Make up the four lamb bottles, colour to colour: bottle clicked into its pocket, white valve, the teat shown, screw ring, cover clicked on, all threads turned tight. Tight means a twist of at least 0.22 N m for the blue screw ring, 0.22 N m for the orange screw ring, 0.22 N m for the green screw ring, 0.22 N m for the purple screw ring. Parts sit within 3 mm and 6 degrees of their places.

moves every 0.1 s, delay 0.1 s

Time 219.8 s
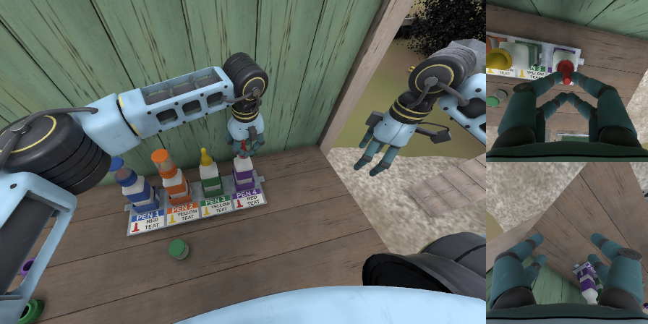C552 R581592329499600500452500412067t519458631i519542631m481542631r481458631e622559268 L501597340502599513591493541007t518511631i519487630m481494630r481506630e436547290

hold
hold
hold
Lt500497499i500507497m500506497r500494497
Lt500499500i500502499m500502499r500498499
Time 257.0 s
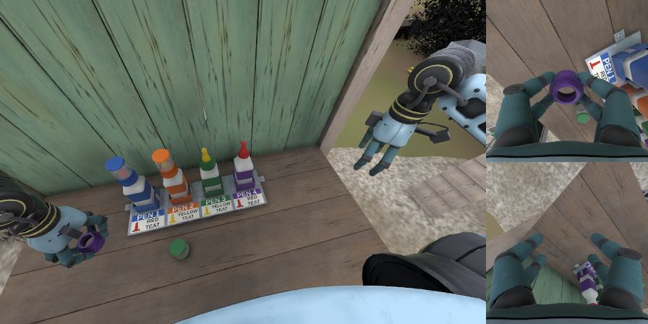C552 R581592329500600500452500412067t519458631i519542631m481542631r481458631e622559269 L411615281499600500520500598031t519523630i519476631m481476631r481524631e374552215

L569477527500463499500e512492580
L568477530500464499500e520492582
L567477533500464499500e528491580
L566477536500464499500e536488576
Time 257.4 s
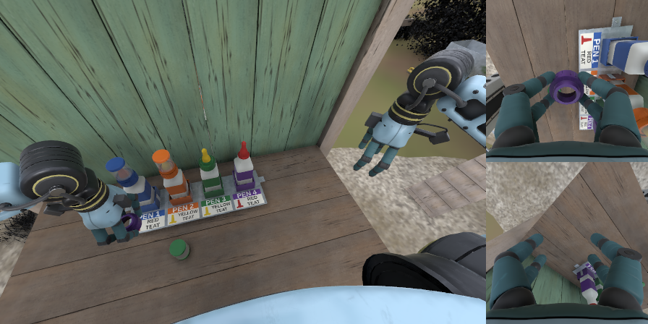C552 R581593329500600500452500412067t519458631i519542631m481542631r481458631e622560268 L433608290499600500478500597031t519523630i519476631m481476631r481524631e376550241

L564478539500463499500
L563478541501463499500
L562478542501463499500
L561478544501464499500
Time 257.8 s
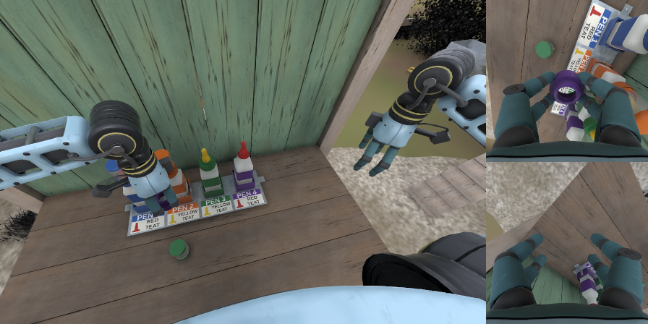C552 R581593329499600500452500412067t519458631i519542631m481542631r481458631e622560268 L454600304499600499440500580031t519523630i519476631m481476631r481524631e389546265

L559479545501464499500
L558479547501464499500
L557479548501465499500
L555479548502468499500
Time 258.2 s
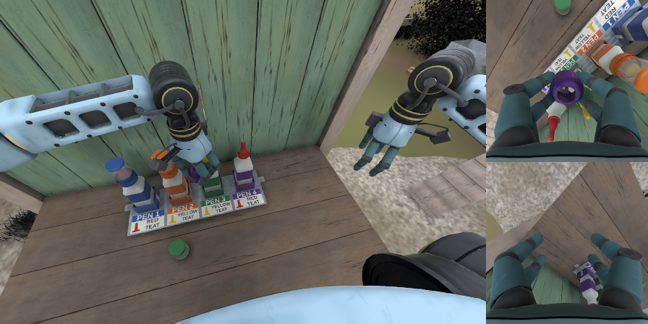C552 R581593329499600500452500412067t519458631i519542631m481542631r481458631e622560268 L474593319499600499412500548031t519523630i519476631m481476631r481524631e408542281

L551481546502474499500
L546484542502481499500
L539490535501487499500
L531496527
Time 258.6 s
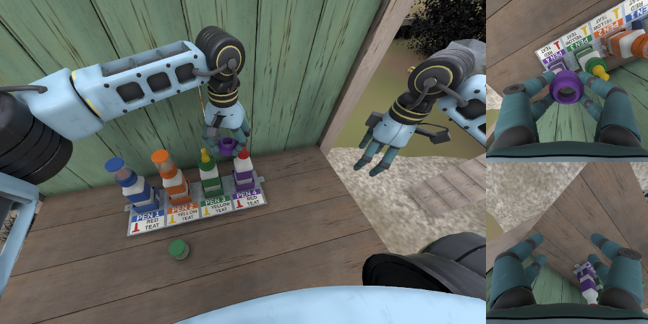C552 R581593329499600500452500412067t519458631i519542631m481542631r481458631e622560268 L492586337499600499401500516031t519523630i519476631m481476631r481524631e436538289

L520504518502496500500
L511509510502498500500
L504509504
hold
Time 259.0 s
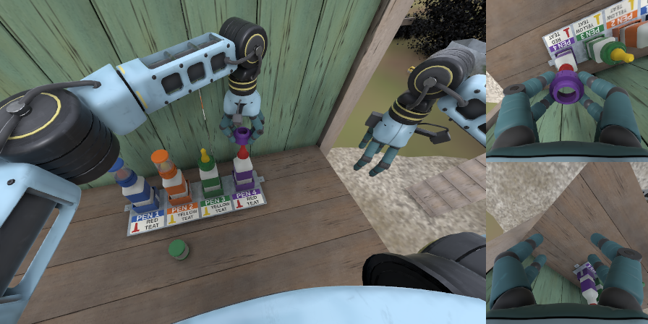C552 R581593329499600500452500412067t519458631i519542631m481542631r481458631e622560268 L499587343499600499401499511031t519523630i519476631m481476631r481524631e445539289

hold
hold
hold
L499504499501500499500
L497510499
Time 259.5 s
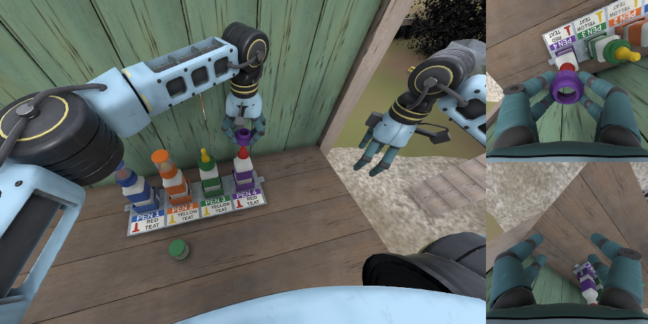C552 R581593329499600500452500412067t519458631i519542631m481542631r481458631e622560268 L499589344499600500401499511031t519523630i519476631m481476631r481524631e445540290

L497518499
L498525499
L499530499
L500532499t499494499r500487496
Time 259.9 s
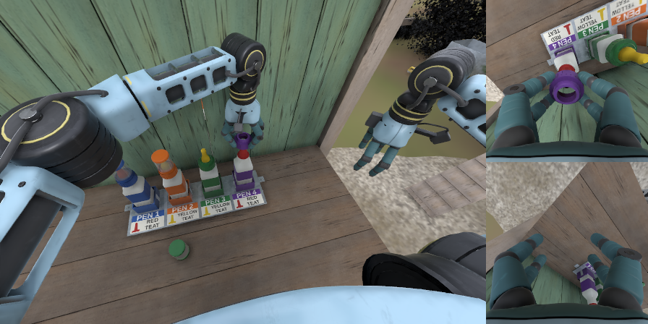C552 R581592329499600500452500412067t519458631i519542631m481542631r481458631e622560268 L499594344500600500401500511031t519523630i519476631m481476631r481524631e444542290

L499530499
L499526498
L499520498
L499515498500504500500
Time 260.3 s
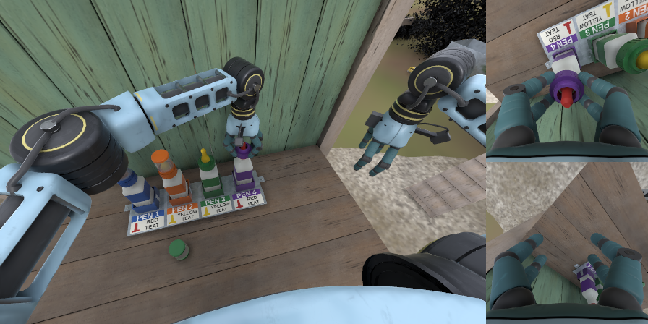C552 R581593329499600500452500412067t519458631i519542631m481542631r481458631e622560268 L499604344500600500401500511031t518523630i519476631m481476631r481524631e444547290

L499509498500524500500
L500504498500546500500
L500501499500563500500
L500501499500570500500
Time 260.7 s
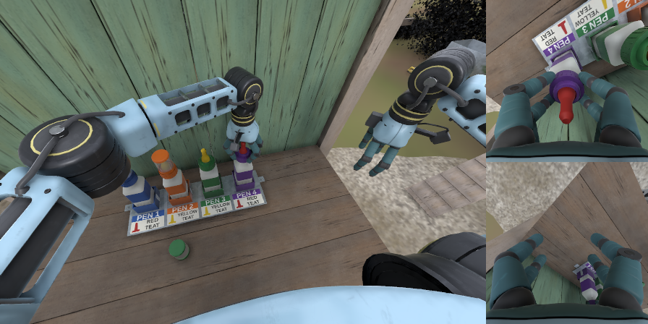C552 R581592329499600500452500412067t519458631i519542631m481542631r481458631e622560268 L499608344500600500406500533031t518523631i519476630m481476631r481523631e444549291

L500501499500573500500
L500501499500573500500
L500501499501573500500
L500501499501573500500
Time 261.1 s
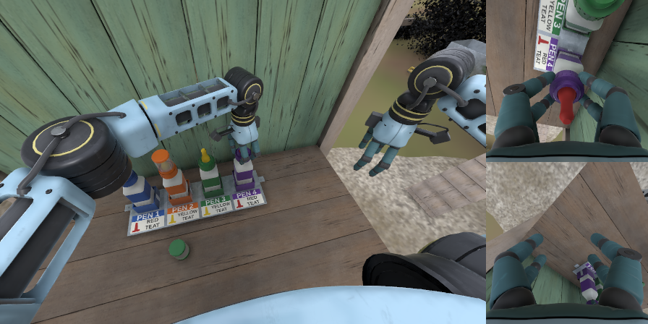C552 R581593329499600500452500412067t519458631i519542631m481542631r481458631e622560268 L499608344500600500459500591031t518523631i519476630m481476631r481523631e444549291

L499501499501574500500
L499501499500574500500
L499501499500574500500
L499501498500574500500
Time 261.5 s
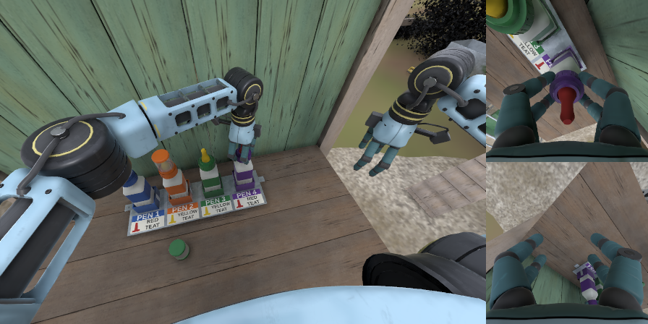C552 R581593329499600500452500412067t519458631i519542631m481542631r481458631e622560268 L499608345500600500542500591031t518523631i519476630m481476631r481523631e444550291

L499501498501573500500
L499501499501573500500
L499501499501573500500
L499501499500574500500
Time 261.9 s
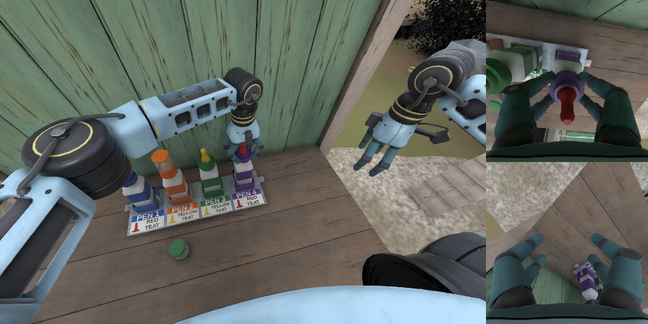C552 R581593329499600500452500412067t519458631i519542631m481542631r481458631e622560268 L499608344500600500596500529031t518523631i519476630m481476631r481523631e443550291

L499501499500574500500
L499501499500574500500
L499501499501573500500
L499501499501573500500
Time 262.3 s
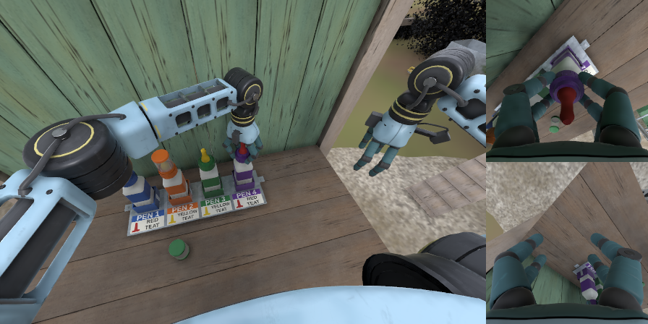C552 R581593329499600500452500412067t519458631i519542631m481542631r481458631e622560268 L499608344500600500585500447031t518523631i519476630m481476631r481523631e444550291

L499501499500573500500
L499501499500570500500
L499501499500550500500
L499501499500528500500
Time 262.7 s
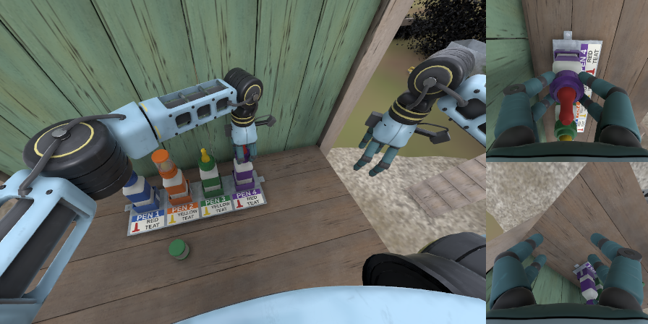C552 R581593329499600500452500412067t519458631i519542631m481542631r481458631e622560268 L499608344500600500517500401031t518523631i519476630m481476631r481524631e443550291

hold
hold
hold
hold
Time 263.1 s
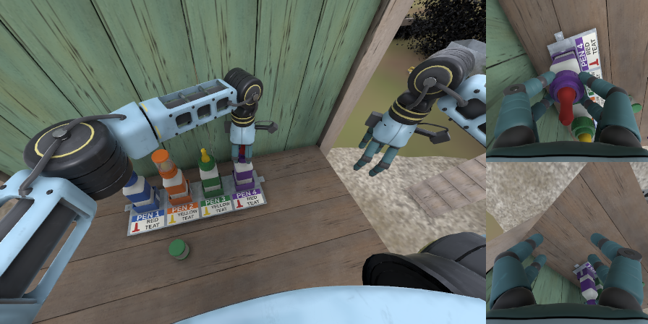C552 R581593329499600500452500412067t519458631i519542631m481542631r481458631e622560268 L499608344500600500493500400031t518523631i519476630m481476631r481523631e444550291

Lt500497500i500506499m500506499r500494499
L499500499t500499500i500499500m500499500r500499500
Lt500502500i500498500m500498500r500502500
L499500499500496500500t500504500i500496500m500496500r500504500
L499500499500476500500t500506500i500494500m500494500r500506500
L500499499500454500500t500506500r500506500
L500499498500437499500t500504500i500497500m500497500r500503500
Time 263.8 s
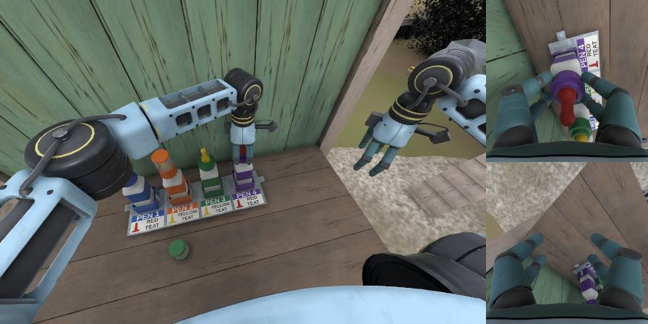C552 R581593329499600500452500412067t519458631i519542631m481542631r481458631e622560268 L499609344500600500507500400041t519529631i519471631m481471631r481529631e444550290

L499499498500430499500t500501500
L499499498500428500500
L499499499500427500500
L499499499500427500500
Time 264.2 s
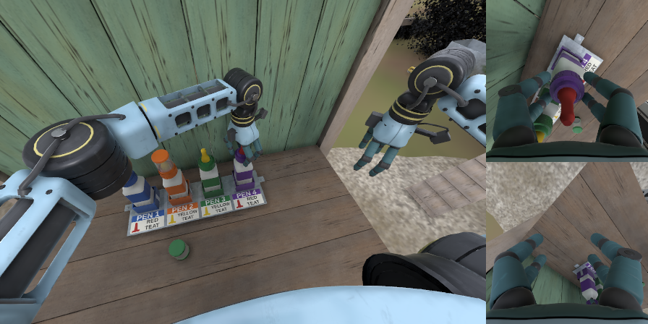C552 R581592329499600500452500412067t519458631i519542631m481542631r481458631e622560268 L499609344500600500577500436045t519531631i519469631m481469631r481531631e443550291

L499499498500427500500
L499499498500427500500
L499500498500427500500
L499500499500427500500
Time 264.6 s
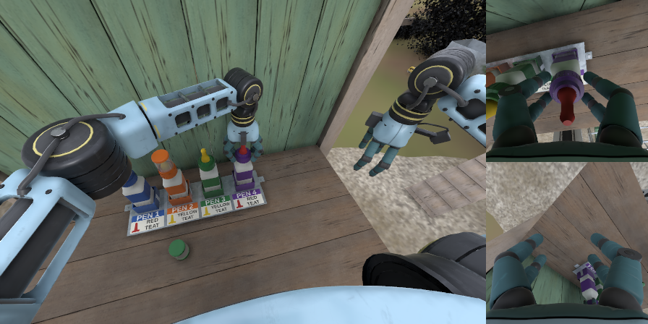C552 R581593329499600500452500412067t519458631i519542631m481542631r481458631e622560268 L499608344500600500599500515045t519531631i519469631m481469631r481531631e443550290

L499500499500427500500
L499499499500427500500
L499499498500427500500
L499499498500427500500
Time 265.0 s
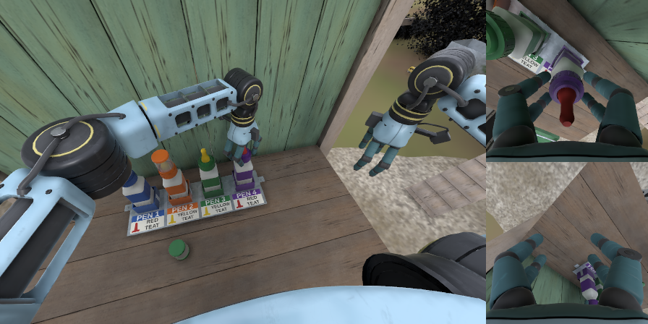C552 R581593329499600500452500412067t519458631i519542631m481542631r481458631e622560268 L499609344500600500554500584045t519531631i519469631m481469631r481531631e444550290

L499499498500428500500
L499499499500428499500
L500499499500427499500
L499499498500427499500
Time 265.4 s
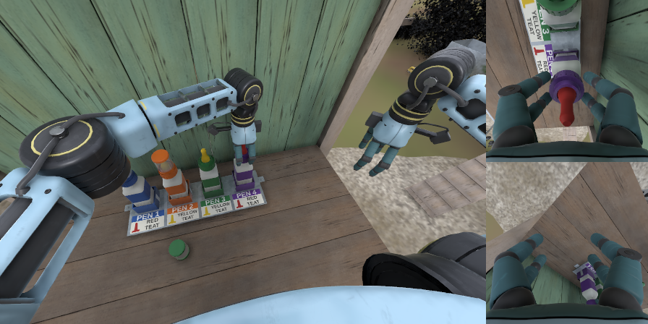C552 R581593329499600500452500412067t519458631i519542631m481542631r481458631e622560268 L499609344500600501473500596045t519531631i519469631m481469631r481531631e443549290

L499499498499427500500
L499500498499427500500
L499500499499431500500
L499500499500451500500
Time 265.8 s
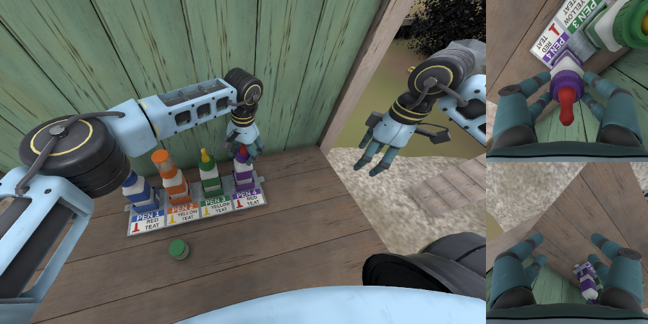C552 R581593329499600500452500412067t519458631i519542631m481542631r481458631e622560268 L499609344500600500410500543045t519531631i519469631m481469631r481531631e444549290

L499499499500473500500
hold
hold
hold
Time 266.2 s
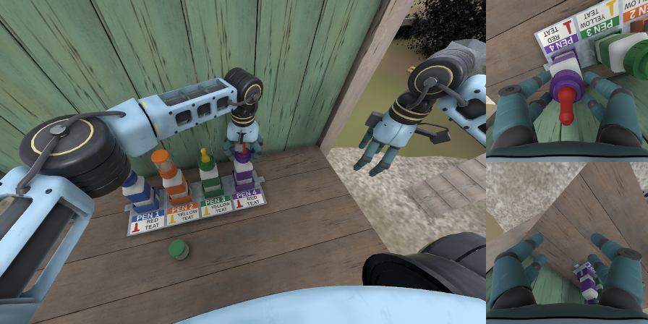C552 R581593329499600500452500412067t519458631i519542631m481542631r481458631e622560268 L499608344500600500401500511045t519531631i519469631m481469631r481531631e444549290

hold
L499500498t500490500i500510500m500510500r500490500
L499501498t500497500i500505500m500505500r500495500
Lt500497500
Li500499500m500504500
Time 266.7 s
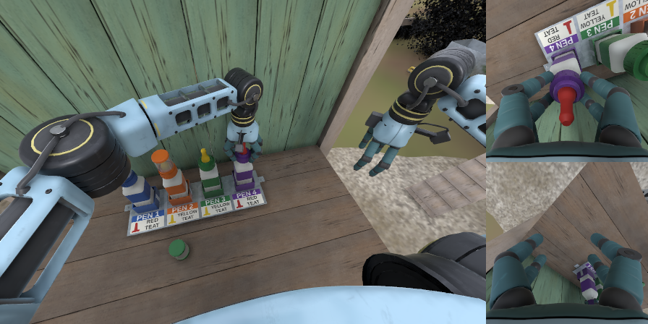C552 R581593329499600500452500412067t519458631i519542631m481542631r481458631e622560268 L499609344500600500401500511035t519526631i519474631m481475631r481526631e444549290

hold
L499500499500504500500i500501500m500501500r500499500
L499500499501524500500t500496499i500506499m500505499r500494499
L499500498501546500500t500493498i500511497m500510497r500489497
L499499498500563500500i500510498m500509498
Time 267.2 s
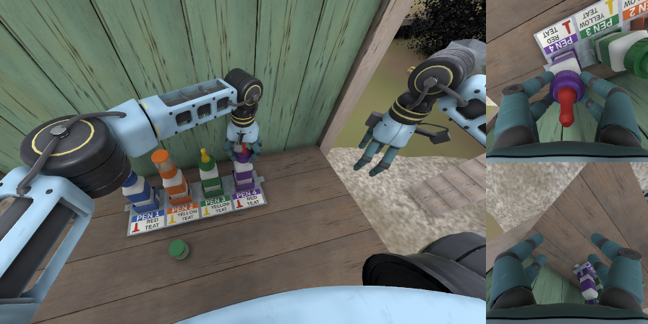C552 R581593329499600500452500412067t519458631i519542631m481542631r481458631e622560268 L499609344500600500402500518035t519525631i519474631m481476631r481526631e444549290

L499499498500570500500i500510497m500510497r500490497
L499499498500572500500t500494499i500512497m500511497r500489497
L499499498501573500500t500493499m500512497r500488497
L499499498501573500500
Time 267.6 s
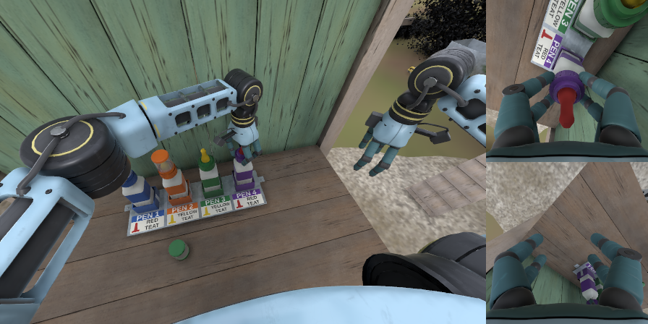C552 R581593329499600500452500412067t519458631i519542631m481542631r481458631e622560268 L499609344500600500441500581032t519524630i519475630m481477631r481524631e443549290

L499499499501573500500t500493498i500512497
L499499499500573500500
L499499499500573500500
L499499499501573500500
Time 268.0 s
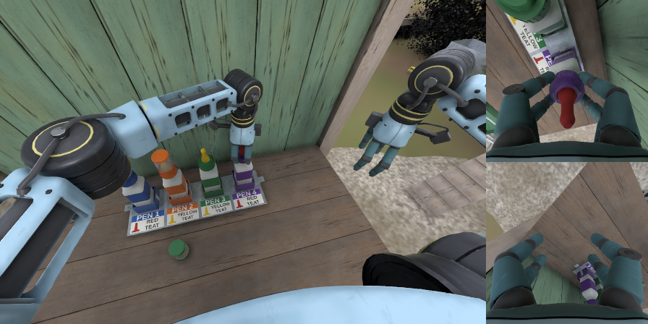C552 R581592329499600500452500412067t519458631i519542631m481542631r481458631e622560268 L499609344501600500522500597032t519523630i519475630m481477631r481524631e443550290

L499499499501573500500
L499499499501573500500
L499499499501573500500
L499499499501573500500
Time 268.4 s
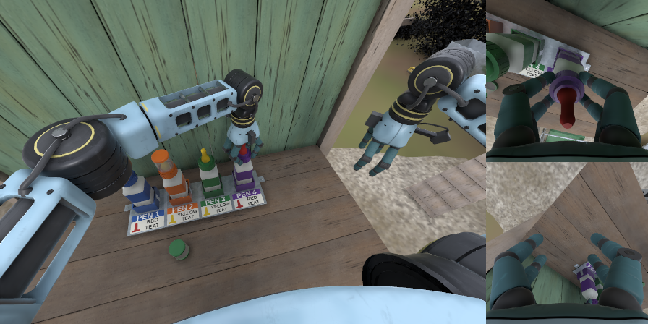C552 R581592329499600500452500412067t519458631i519542631m481542631r481458631e622560268 L499609344500600500588500548032t519523630i519475631m481477631r481524631e444550291

L499499499501573500500
L499499499501573500500
L499499499500573500500
L500499499500573500500
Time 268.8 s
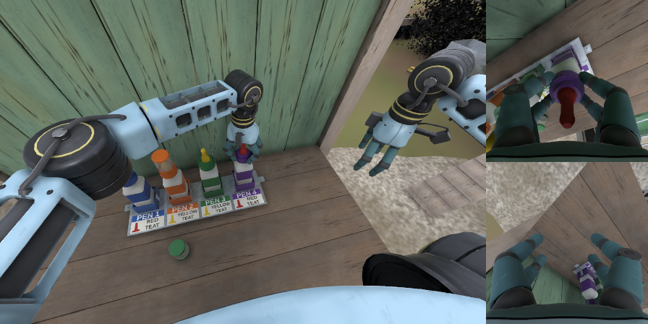C552 R581592329499600500452500412067t519458631i519542631m481542631r481458631e622560268 L499609344500600500594500465032t519524630i519475631m481477631r481524631e443550291

L500499499500573500500
L500499499500573500500
L500499499500569499500
L500499499500549499500
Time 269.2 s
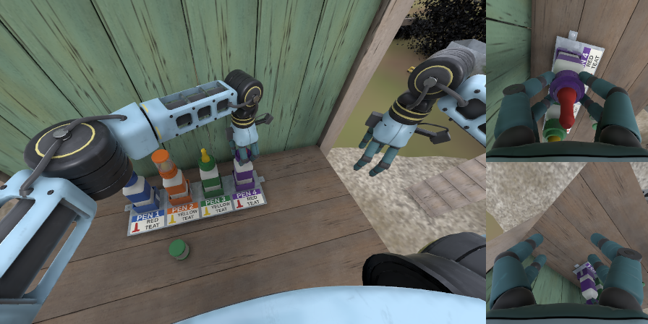C552 R581592329499600500452500412067t519458631i519542631m481542631r481458631e622560268 L499609344500600500536500407032t519524630i519475631m481477631r481524631e444551290

L500499499500527499500
hold
hold
hold
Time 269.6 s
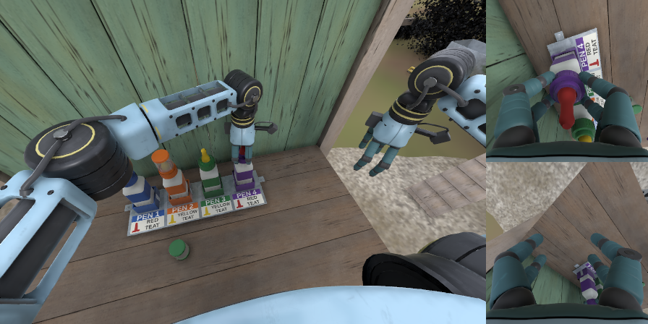C552 R581592329499600500452500412067t519458631i519542631m481542631r481458631e622560268 L499609344500600500494500400032t519524630i519475631m481477631r481524631e444551291

hold
Lt500497499i500506498m500506498r500494498
L500498498t500499500i500499500m500499500r500499500
Lt500502500i500498500m500498500r500502500
L500498498500496500500t500504500i500496500m500496500r500504500
L500498499500476500500t500506500i500495500m500493500r500505500
L500499499500454500500m500493500r500505500
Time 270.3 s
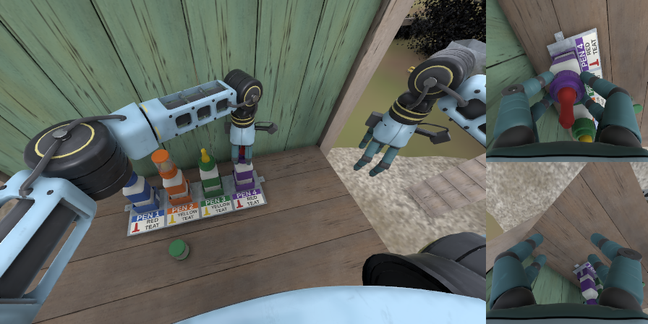C552 R581593329499600500452500412067t519458631i519542631m481542631r481458631e622560268 L499609344501600500494500400037t519526631i519473631m481475631r481527631e444551290

L499499499500437500500m500496500r500503500
L499500498500430500500
L499500498500428500500
L499500498500427500500
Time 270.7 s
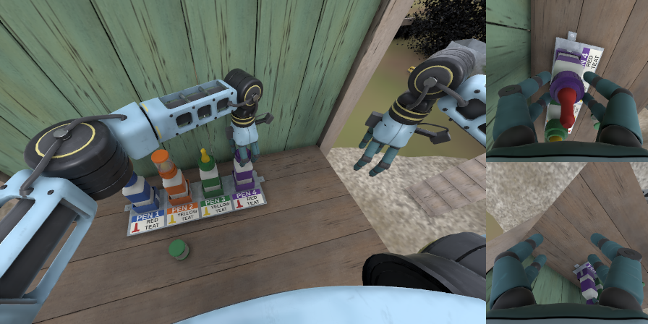C552 R581593329499600500452500412067t519458631i519542631m481542631r481458631e622560268 L499609344500600500553500415045t519531631i519469631m481469631r481531631e444550290

L499499498500427500500
L499499499500427500500
L499499499500427500500
L499499499500427500500
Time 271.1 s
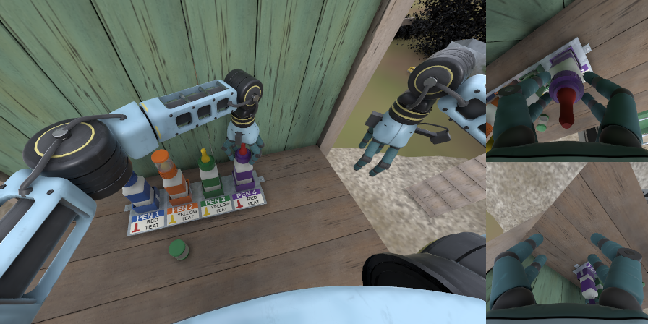C552 R581593329499600500452500412067t519458631i519542631m481542631r481458631e622560268 L499609344500600500599500484045t519531631i519469631m481469631r481531631e444550290

L499499498500427500500
L499499498500427500500
L499499498500427500500
L499499498500428500500
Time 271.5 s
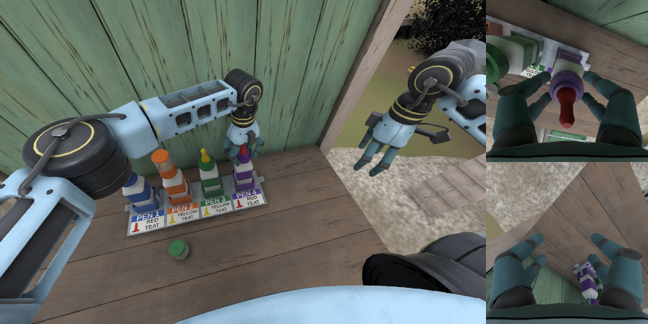C552 R581593329499600500452500412067t519458631i519542631m481542631r481458631e622560268 L499609344500600500570500571045t519531631i519469631m481469631r481531631e444550290

L499500499500428500500
L499500499500427500500
L499499499500427499500
L499499498500427499500
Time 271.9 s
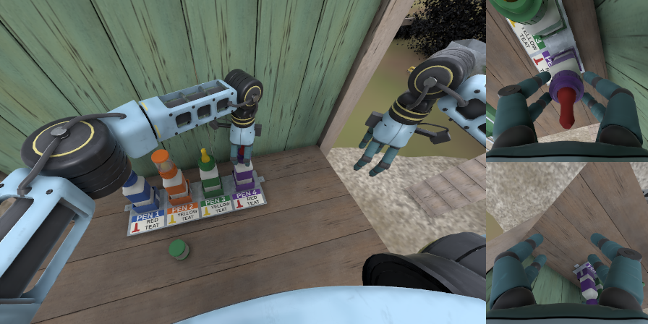C552 R581593329499600500452500412067t519458631i519542631m481542631r481458631e622560268 L499609344500600500504500600045t519531631i519469631m481469631r481531631e444550290

L499499498500427499500
L499499498499427500500
L499499499499427500500
L499499499499431500500
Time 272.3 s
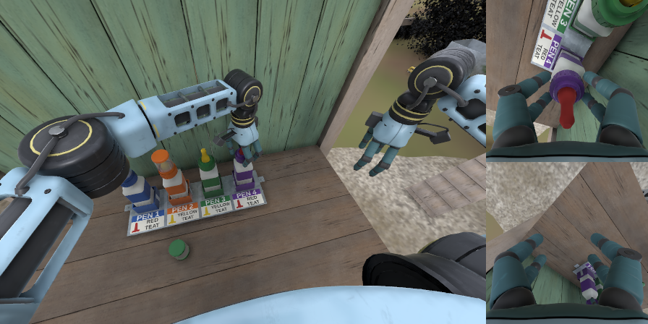C552 R581593329499600500452500412067t519458631i519542631m481542631r481458631e622560268 L499609344500600500427500569045t519531631i519469631m481469631r481531631e443549290

L499500499500451500500
L499500498500473500500
hold
hold
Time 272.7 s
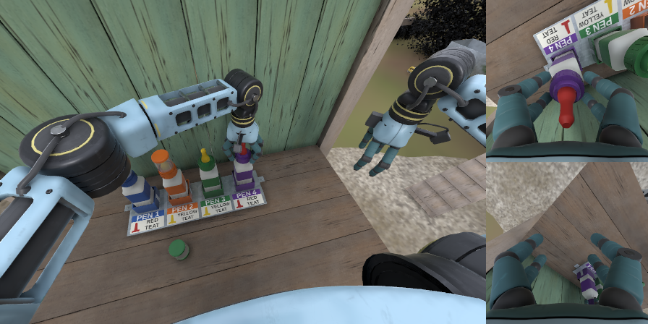C552 R581593329499600500452500412067t519458631i519542631m481542631r481458631e622560268 L499609344500600500401500513045t519531631i519469631m481469631r481531631e444549290

hold
hold
Lt499490500i500510500m500510500r500490500
L499500499t499497500i500505500m500505500r500495500
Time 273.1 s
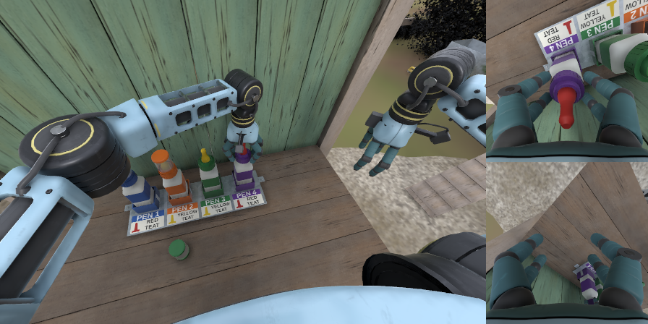C552 R581593329499600500452500412067t519458631i519542631m481542631r481458631e622560268 L499609344500600500401500511045t519530631i519469631m481469631r481531631e444549290

Lt500497500
Lt500501500i500499500m500505500
hold
L500500498500504500500m500501500
L499500498501524500500t500496500i500507499m500506499r500493499
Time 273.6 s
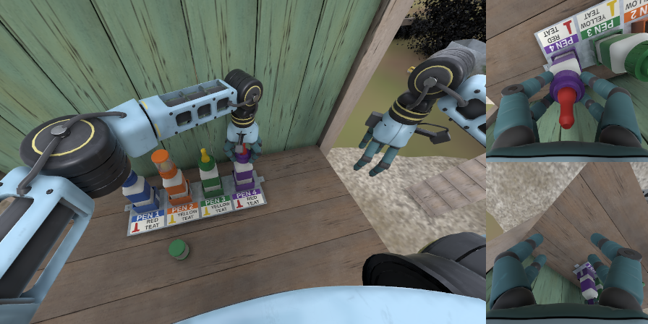C552 R581593329499600500452500412067t519458631i519542631m481542631r481458631e622560268 L499609344500600500401500511037t519526631i519473631m481476631r481527631e444549290

L499500498501546500500t500493499i500512498m500510497r500488497
L499500499500563500500t500492498i500513497m500512496r500486496
L499500499500570500500t500492498i500514497m500514496r500486496
L499500499500572500500t500491497i500515495m500515495r500484495
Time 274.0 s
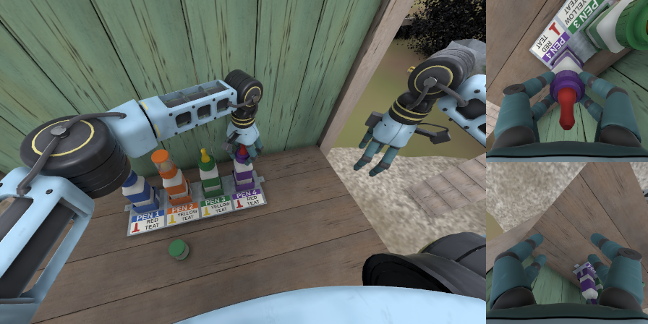C552 R581593329499600500452500412067t519458631i519542631m481542631r481458631e622560268 L499609344500600500419500559032t519524630i519475631m481477631r481524631e444549290

L499499499501573500500t500490497i500517495m500517494r500483495
L499499499501573500500t500489497i500518494m500518494r500482494
L499499499501573500500
L499499499501573500500t499490497
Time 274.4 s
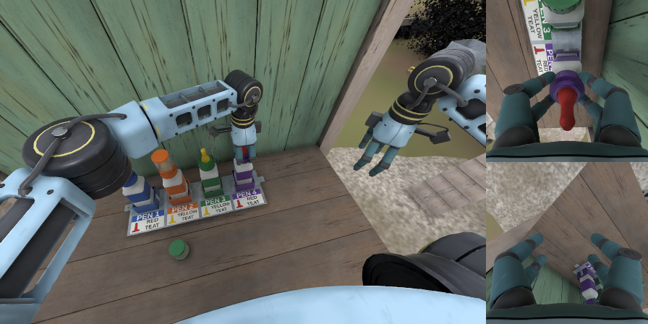C552 R581593329499600500452500412067t519458631i519542631m481542631r481458631e622560268 L499610344500600500491500600031t519523630i519476631m481478631r481523630e444550291

L499499499501573500500
L499499499501573500500
L499499499501573500500
L499499499501573500500
